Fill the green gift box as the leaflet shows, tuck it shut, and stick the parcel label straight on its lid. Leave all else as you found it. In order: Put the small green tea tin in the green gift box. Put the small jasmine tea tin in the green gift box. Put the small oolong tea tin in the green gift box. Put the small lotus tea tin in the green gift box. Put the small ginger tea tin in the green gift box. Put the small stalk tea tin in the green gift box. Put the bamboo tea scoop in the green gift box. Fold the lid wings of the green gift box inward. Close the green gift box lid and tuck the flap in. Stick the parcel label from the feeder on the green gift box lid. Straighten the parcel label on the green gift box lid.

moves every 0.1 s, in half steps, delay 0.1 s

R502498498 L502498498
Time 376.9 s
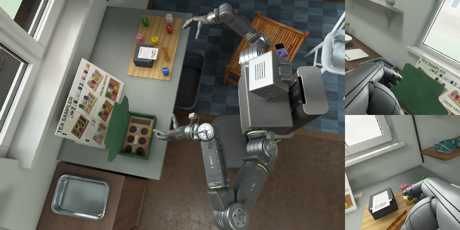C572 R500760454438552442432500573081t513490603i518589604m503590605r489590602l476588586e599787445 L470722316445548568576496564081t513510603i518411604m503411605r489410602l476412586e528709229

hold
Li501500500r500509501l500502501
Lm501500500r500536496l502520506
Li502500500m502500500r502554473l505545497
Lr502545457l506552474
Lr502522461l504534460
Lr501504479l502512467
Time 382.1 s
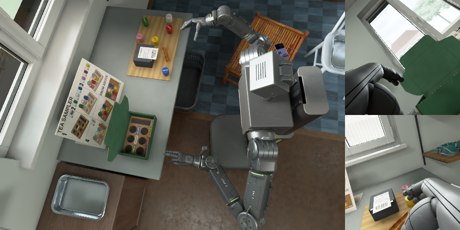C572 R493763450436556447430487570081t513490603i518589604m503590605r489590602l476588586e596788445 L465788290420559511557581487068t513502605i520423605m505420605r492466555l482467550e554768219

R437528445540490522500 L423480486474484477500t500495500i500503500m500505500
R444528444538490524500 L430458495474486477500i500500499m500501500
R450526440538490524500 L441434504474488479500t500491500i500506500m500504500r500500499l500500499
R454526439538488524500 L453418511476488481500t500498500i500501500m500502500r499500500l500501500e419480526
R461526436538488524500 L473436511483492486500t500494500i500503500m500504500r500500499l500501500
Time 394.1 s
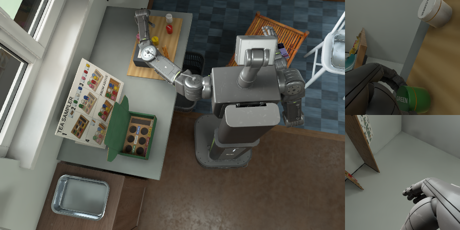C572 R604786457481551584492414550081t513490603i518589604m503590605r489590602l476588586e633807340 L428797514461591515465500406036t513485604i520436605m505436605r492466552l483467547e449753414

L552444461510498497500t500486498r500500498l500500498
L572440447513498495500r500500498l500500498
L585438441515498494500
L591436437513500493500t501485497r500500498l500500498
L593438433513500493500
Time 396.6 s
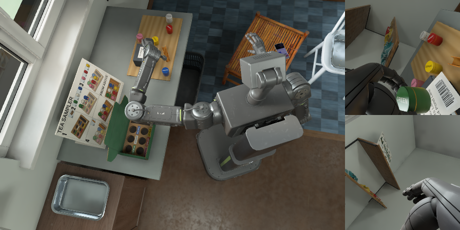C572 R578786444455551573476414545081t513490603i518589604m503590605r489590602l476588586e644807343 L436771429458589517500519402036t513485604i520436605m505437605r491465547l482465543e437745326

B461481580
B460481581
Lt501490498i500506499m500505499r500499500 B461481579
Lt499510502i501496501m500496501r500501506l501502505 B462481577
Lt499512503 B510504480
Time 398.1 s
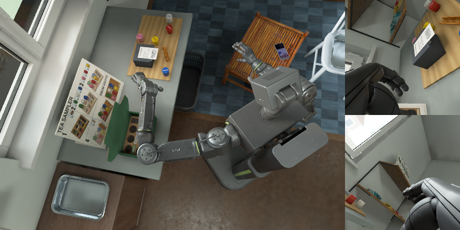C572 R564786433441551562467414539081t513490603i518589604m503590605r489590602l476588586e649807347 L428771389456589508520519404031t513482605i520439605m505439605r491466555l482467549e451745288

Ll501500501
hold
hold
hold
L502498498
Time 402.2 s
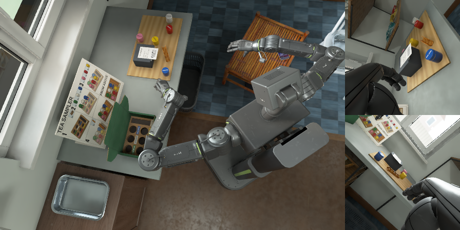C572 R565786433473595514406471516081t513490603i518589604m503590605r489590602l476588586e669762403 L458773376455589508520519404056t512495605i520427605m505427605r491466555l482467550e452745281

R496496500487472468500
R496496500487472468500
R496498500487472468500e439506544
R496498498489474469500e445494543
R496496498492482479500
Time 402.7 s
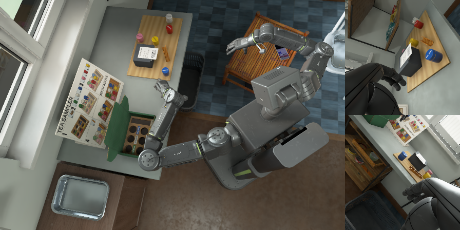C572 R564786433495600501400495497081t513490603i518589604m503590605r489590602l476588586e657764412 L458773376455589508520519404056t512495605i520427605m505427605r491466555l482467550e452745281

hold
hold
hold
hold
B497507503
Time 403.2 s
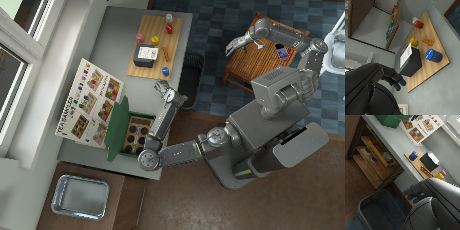C572 R564786433500600500400499493081t513490603i518589604m503590605r489590602l476588586e655763414 L458773376455589508520519404056t512495605i520427605m505427605r491466555l482467550e452744281

B491519510
B484532517
R493494487502500498500 B478542522
B474549526
B473552528
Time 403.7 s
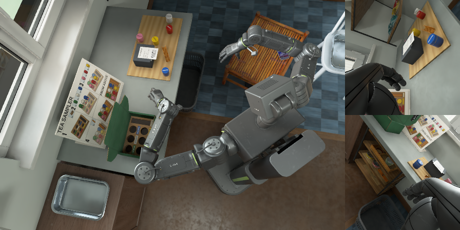C572 R549786417500600500401500487081t513490603i518589604m503590605r489590602l476588586e637763402 L446773355455589506525519405056t512495605i520427605m505427605r491466555l482467550e444744255

B474551527
B476546525
B480538521
B486528515
B493515508
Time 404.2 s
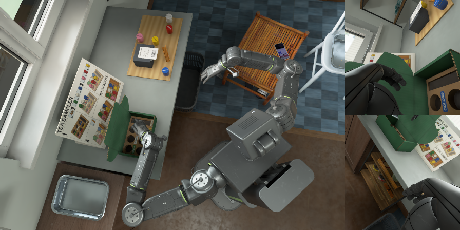C572 R524785388500600500402500478081t513490603i518589604m503590605r489590602l476588586e616763384 L427774316455589502534519408056t512495605i520427605m505427605r491466555l482467550e436745222

hold
hold
hold
hold
hold
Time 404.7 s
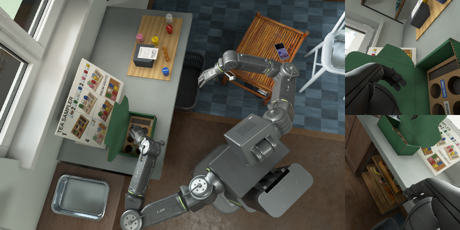C572 R524786388500600500403500478081t513490603i518589604m503590605r489590602l476588586e615763384 L427773316455589501534519408056t512495605i520427605m505427605r491466555l482467550e436745221

hold
R502500500
hold
hold
hold
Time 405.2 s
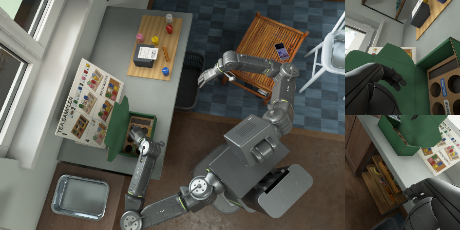C572 R523786388500600500403500478081t513490603i518589604m503590605r489590602l476588586e615763384 L427773316455589501535519408056t512495605i520427605m505427605r491466555l482467550e436745221

L504498504500502498500
L510490535499508488500
L521480569500516478500
L531476590501524472500
L539478591501526470500
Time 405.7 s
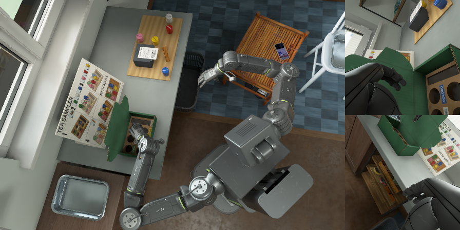C572 R523786388500600500403500478081t513490603i518589604m503590605r489590602l476588586e615763384 L430771326465594504529515405056t512495605i520427605m505427605r491466555l482467550e433746230

L544484583501528470500
L549490573503530472500
L551494566505532474500
L554498558505532474500
L557504550505532474500
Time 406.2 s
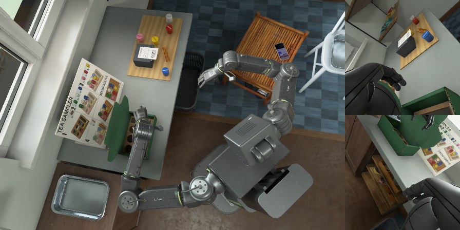C572 R523786388500600500403500478081t513490603i518589604m503590605r489590602l476588586e616763384 L441770343487599511509512401056t512495605i520427605m505427605r491466555l482467550e431749245

L558508542506534477500
L563512533506534479500
L566516527508536481500e503518524
L568520519508536481500
L569524515510536481500
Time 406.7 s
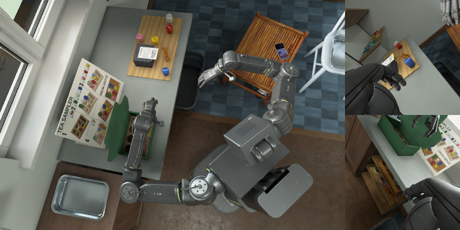C572 R523786388500600500403500478081t513490603i518589604m503590605r489590602l476588586e616763384 L454772350505599515488516402056t512495605i520427605m505427605r491466555l482467550e432753251

L572528506510536483500
L574532500512536483500
L577534492514536485500
L578538486513536487500
L579542476515538490500
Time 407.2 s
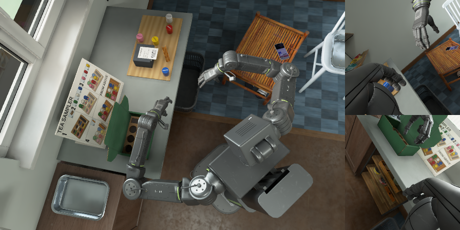C572 R523786388500600500403500478081t513490603i518589604m503590605r489590602l476588586e616763384 L470779352522596520464527411056t512495605i520427605m505427605r491466555l482467550e434761253

L582546470515538492500
L582550462517536492500
L583554454519536494500
L584558445522534498500
L583560438524534501500
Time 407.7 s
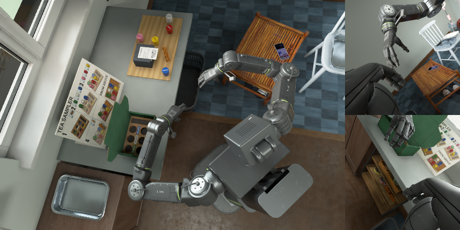C572 R523786388500600500403500478081t513490603i518589604m503590605r489590602l476588586e616763384 L489790344533591524443539428056t512495605i520427605m505427605r491466555l482467550e438771248

L580564432524532503500e521534454
L574566425526528505500
L571566421525526507500
L567566417527524511500
L561568414529520513500
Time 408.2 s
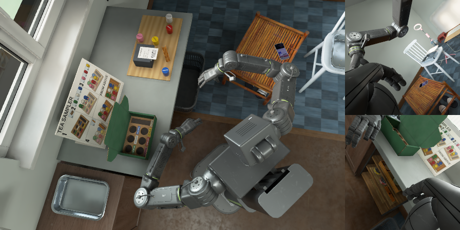C572 R523786388500600500403500478081t513490603i518589604m503590605r489590602l476588586e616763384 L507806328536587535426549454056t512495605i520427605m505427605r491466555l482467550e443778236

L556570411529518515500
L552574411530516517500
L547576412530514519500
L545578414532512523500
L541578418532510525500
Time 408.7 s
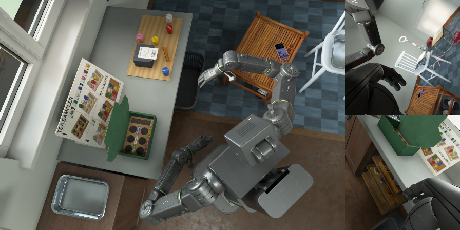C572 R523786388500600500403500478081t513490603i518589604m503590605r489590602l476588586e616763384 L517820311530582549416547473056t512495605i520427605m505427605r491466555l482467550e450780221

L538580422529510527500
L536584427529510527500
L537590436527512529500
L540594444525514531500
L545600452521516530500
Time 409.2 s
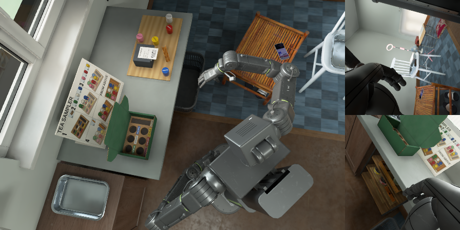C572 R523786388500600500403500478081t513490603i518589604m503590605r489590602l476588586e615763384 L527841295517573566405531491056t512495605i520427605m505427605r491466555l482467550e457782212

L550604461519518532500
L553606473515520530500
L558604482509522529500
L557598492503522526500
L555590496499522524500
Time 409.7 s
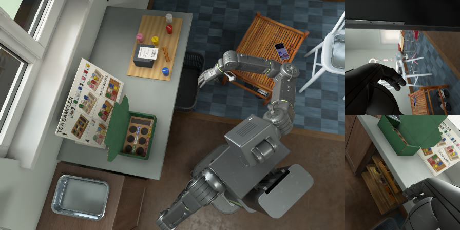C572 R523786388500600500403500478081t513490603i518589604m503590605r489590602l476588586e615763384 L539864290512568572401510508056t512495605i520427605m505427605r491466555l482467550e469795216

L546574499498518518500
L536556502497514514500
L522532500497510508500
L510516499
hold
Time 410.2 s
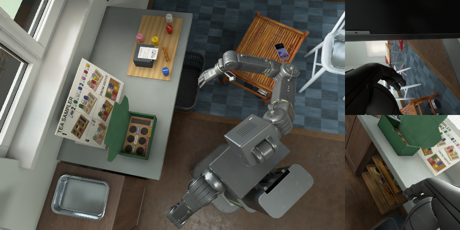C572 R524786388500600500403500478081t513490603i518589604m503590605r489590602l476588586e615763384 L546875290513571570402500518056t512495605i520427605m505427605r491466555l482467550e477802220

L500500500
hold
hold
R500504498e500506500 L500504498e504506496
R500512498e500516500 L500514498e504516496
R500524498e500528500 L500526498e502528496
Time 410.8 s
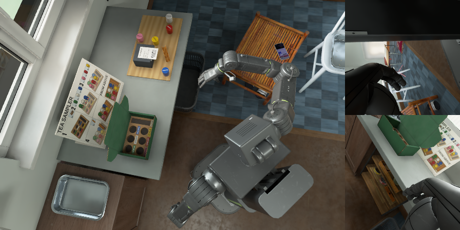C572 R524787388500600500403500478081t513490603i518589604m503590605r489590602l476588586e615764384 L546876290513571569402500518056t512495605i520427605m505427605r491466555l482467550e478803219

R500536498e500538500 L500536498e500538498
R500546498e500546500 L500546498e500546502
R500556498e502552498 L500558498e497552508
R500560498e502554498 L500562500e497554510
R500558498e502554498 L500560500e497554508
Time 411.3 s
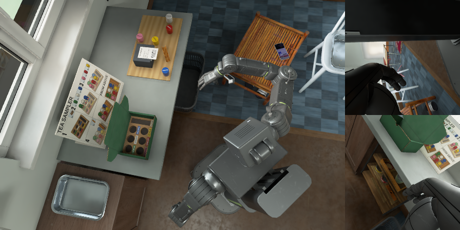C572 R523796388500600500403500478081t513490603i518589604m503590605r489590602l476588586e616774383 L546886290513571569402500518056t512495605i520427605m505427605r491466555l482467550e477813220

R500554498e500552500 L500554500e500552504
R500550498e500552500 L500552498e500550502
R500548498e500550500 L500548498e500548500
R500544498e500548500 L500546498e500548498
R500546498e500548500 L500548498e500548500
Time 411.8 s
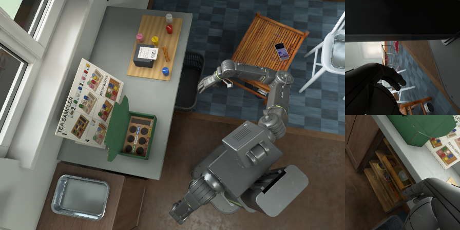C572 R523808388500600500403500478081t513490603i518589604m503590605r489590602l476588586e616785383 L546898290513571570402500518056t512495605i520427605m505427605r491466555l482467550e477824221

R500546498e500548500 L500548498e500548500
R500546498e500548500 L500546500e500548500
R500544498e500548500 L500544500e500548498
R500548498e500550500 L500548498e500550500
R500550498e500552500 L500552498e500550502
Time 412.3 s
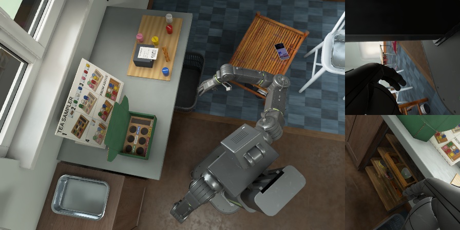C572 R523819388500600500403500478081t513490603i518589604m503590605r489590602l476588586e616796383 L546908290513571569402500518056t512495605i520427605m505427605r491466555l482467550e477834221

R500548498e500550500 L500550498e500550500
R500546498e500550500 L500548500e500550500
R500546498e500550500 L500546500e500550498
R500550498e500550500 L500550500e500550500
R500550498e500550500 L500550498e500550500
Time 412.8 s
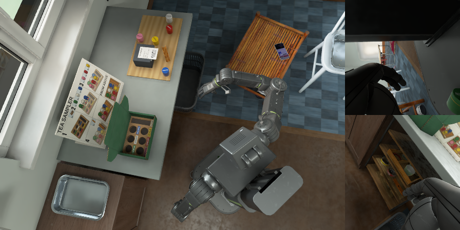C572 R523831388500600500403500478081t513490603i518589604m503590605r489590602l476588586e616807383 L546920290513571569402500518056t512495605i520427605m505427605r491466555l482467550e477846221

R500548498e500550500 L500548498e500550500
R500546498e500550500 L500548498e500550498
R500546498e500550500 L500548500e500550498
R500542498e500548502 L500544500e503550494
R500534498e498544502 L500534500e503544490
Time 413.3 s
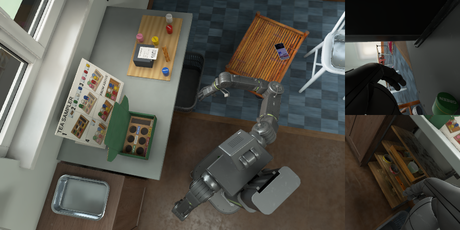C572 R523841388500600500403500478081t513490603i518589604m503590605r489590602l476588586e615818383 L546931290513571569402500518056t512495605i520427605m505427605r491466555l482467550e477857220

R502522498e498532502 L500522498e503530490
Le500516496
hold
hold
hold
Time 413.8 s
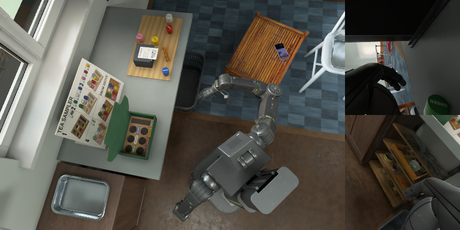C572 R524844388500600500403500478081t513490603i518589604m503590605r489590602l476588586e615822384 L546934290513571569402500518056t512495605i520427605m505427605r491466555l482467550e478860219

L501522512
L501542524500502500500
L498556534
R500500500 L498558536
L500558536500502502500
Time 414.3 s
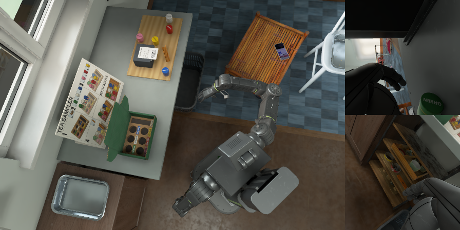C572 R524844388500600500403500478081t513490603i518589604m503590605r489590602l476588586e615822384 L546941294514571570402500519056t512495605i520427605m505427605r491466555l482467550e477864230

L502552536
L505542531
L504532523
L503518512
hold
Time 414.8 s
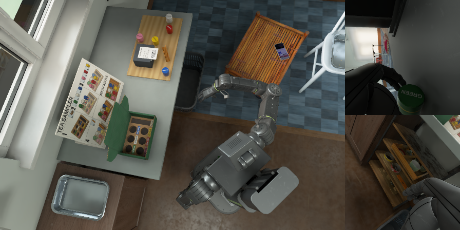C572 R524844388500600500403500478081t513490603i518589604m503590605r489590602l476588586e615822384 L547951301514571569402500520056t512495605i520427605m505427605r491466555l482467550e484868235

hold
hold
hold
hold
L498502498
L496502498
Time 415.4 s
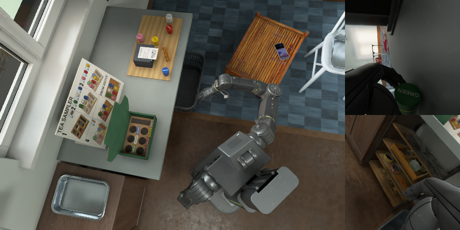C572 R524844388500600500403500478081t513490603i518589604m503590605r489590602l476588586e615822384 L547951301514571569402500520056t512495605i520427605m505427605r491466555l482467550e484868236

hold
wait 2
Lt500497500i500503500m500503500
Lt500492500i500509500m500508500
Lt500488500i500512500m500512500
Lt500489500i500511500m500511500
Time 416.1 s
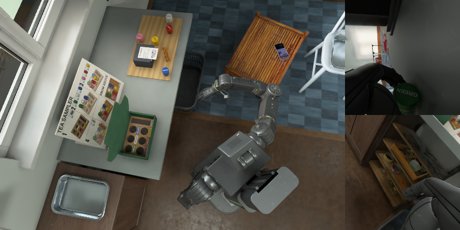C572 R524844388500600500403500478081t513490603i518589604m503590605r489590602l476588586e615822384 L547951301514571569402500520042t512488605i520434605m505433605r491466555l482467550e484868235

Lt500496500i500502500m500502500l500500499
Lt501489498i499504499m500504499r500500498l500500498
Lt502480495i499507498m500507497
Lt502479495i499509498m500509497r500500498l501500498
Lt501478494i499513497m500513496r500500498l501500498
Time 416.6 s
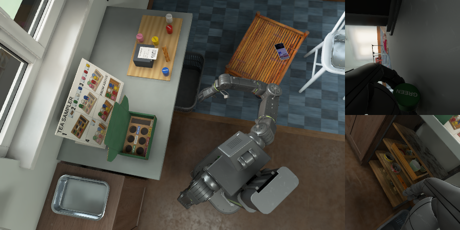C572 R524844388500600500403500478081t513490603i518589604m503590605r489590602l476588586e615822384 L547951301514571569402500520035t513484604i520437605m505436605r491466554l482467549e484868235

Li499513498r500500498
Lm499513497r500500498l500500498
Lm499512497r500500498l500500498
L500496498
L500482498i499511498r500500498l500500498
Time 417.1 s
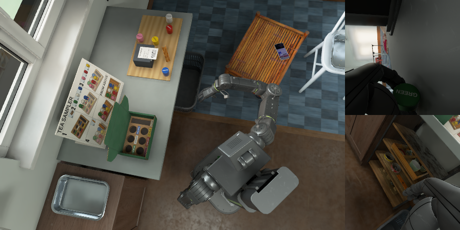C572 R524844388500600500403500478081t513490603i518589604m503590605r489590602l476588586e615822384 L547951301514571569402500520035t513484604i520438605m505437605r492466551l482467546e484868235

L499464494
L496444481
L495430467r500499498l500499499
L494430463
L495442467
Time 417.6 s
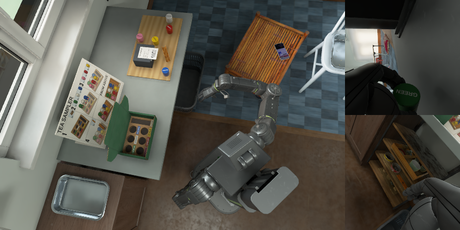C572 R524845388500600500403500478081t513490603i518589604m503590605r489590602l476588586e615822384 L546940297514571569402500520035t513484604i520438605m505437605r492465548l482466544e475864231

L496464479
hold
hold
hold
hold
R500494498 L500496500
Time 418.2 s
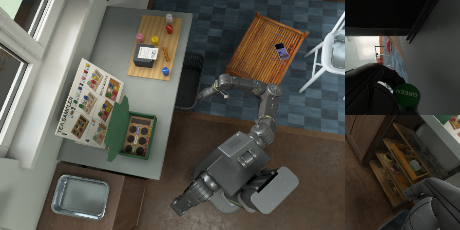C572 R524844388500600500403500478081t513490603i518589604m503590605r489590602l476588586e615822384 L545935294514571569402500520035t513484604i520438605m505437605r492465548l482466543e474862226

R500486498e500484500 L500486500e500486500
R500474498e500472500 L500474500e500474500
R500462498e500460500 L500462498e500460502
R500452498e498454500 L500454498e500454500
R500442498e498450502 L500444498e501448494
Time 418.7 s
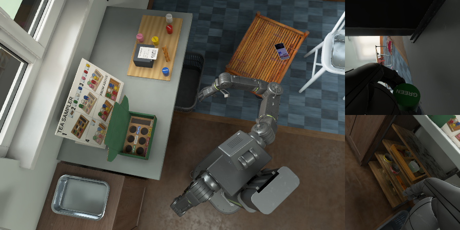C572 R524837388500600500403500478081t513490603i518589604m503590605r489590602l476588586e615816384 L545928294514571569402500520035t513484604i520438605m505437605r492465548l482466543e475856226

R500436498e496446502 L500438500e503448490
R500440498e498448502 L500440500e503448494
R500446498e498448500 L500446500e500448498
R500446498e498448500 L500446498e500448500
R500446500e500448500 L500446498e500448500
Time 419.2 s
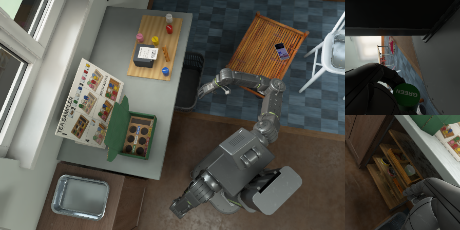C572 R524824388500600500403500478081t513490603i518589604m503590605r489590602l476588586e615805384 L545915294514571569402500520035t513484604i520438605m505437605r492465548l482466543e475844225

R500448498e500448500 L500448498e500448500
R500448498e500448500 L500450498e500448502
R500446498e500448500 L500448500e500448500
R500448498e500448500 L500448500e500448502
R500446498e500448500 L500446500e500448500
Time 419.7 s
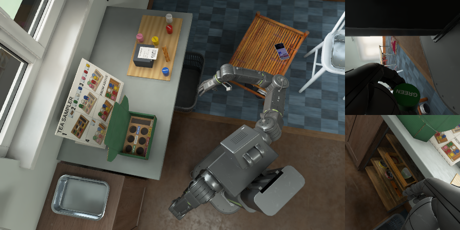C572 R524814388500600500403500478081t513490603i518589604m503590605r489590602l476588586e615793384 L545905294514571569402500520035t513484604i520438605m505437605r492465548l482466543e475833224

R500446498e500448500 L500446498e500448500
R500448498e500448500 L500448498e500448502
R500448498e500448500 L500450498e500448502
R500448498e500448500 L500450500e500448502
R500444498e498448500 L500446500e500448500
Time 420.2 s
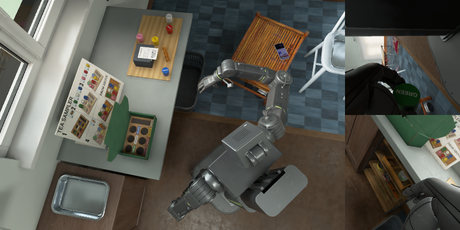C572 R524801388500600500403500478081t513490603i518589604m503590605r489590602l476588586e615781384 L545893294514571569402500520035t513484604i520438605m505437605r492465548l482466543e475821225

R500446498e500448500 L500446500e500448500
R500448498e500448500 L500448498e500448500
R500450498e500450500 L500450498e500448502
R500448498e500448500 L502448498e500448502
R500446498e500448500 L502446498e500448500
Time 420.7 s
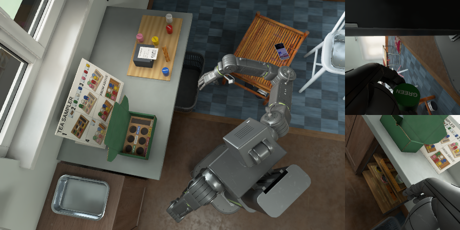C572 R524791388500600500403500478081t513490603i518589604m503590605r489590602l476588586e615770384 L545882294514571569402500520035t513484604i520438605m505437605r492465548l482466543e475810225

R500448498e500450500 L500448498e500448502
R500456498e502452498 L500458498e497450510
R500468498e502460498 L500468500e497460512
R500480498 L500480500e497474508
Le500490502
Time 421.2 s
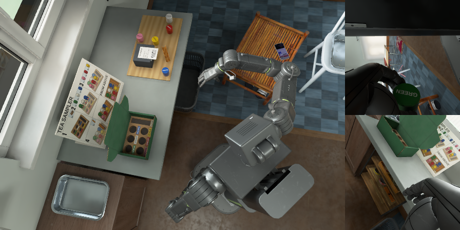C572 R523783388500600500403500478081t513490603i518589604m503590605r489590602l476588586e615760384 L545874295514571569402500520035t513484604i520438605m505437605r492465548l482466543e475800226

hold
hold
L490482497500494496500
L476464497501490492500
L462444498499482486500
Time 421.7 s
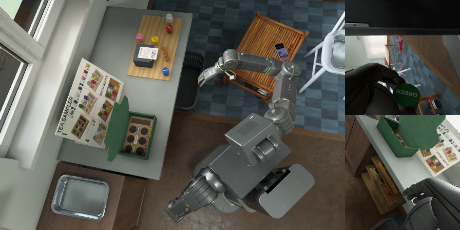C572 R524782388500600500403500478081t513490603i518589604m503590605r489590602l476588586e615760384 L543870294513570570401502516035t513484604i520438605m505437605r492465548l482466543e473798225

L452428499500478482500
L441414504498472478500
L437406509499470476500e443442468
L436404517495468475500e453444467
L435404525492468477500
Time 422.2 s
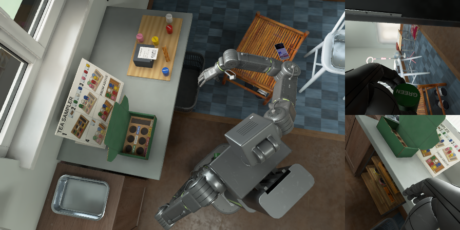C572 R523782388500600500403500478081t513490603i518589604m503590605r489590602l476588586e615760384 L531853296510571570402518497035t513484604i520438605m505437605r492465548l482466543e462787218

L438406538490468477500
L441410546488468477500
L444414556486470476500
L445420565484470476500
L446426575480474476500i498512497r500499499l500499499
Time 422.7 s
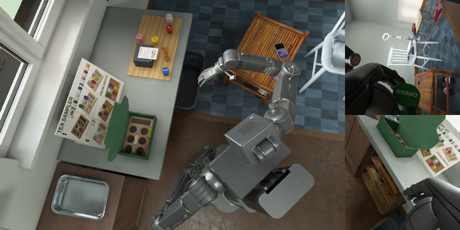C572 R523782388500600500403500478081t513490603i518589604m503590605r489590602l476588586e615760384 L516833307508577563411534469035t513484604i520438605m505437605r492465548l482466543e460781212

L449430581476476477500
L452432590474480477500
L454432590472484475500
L455428584475488471500
L452422571477490469500
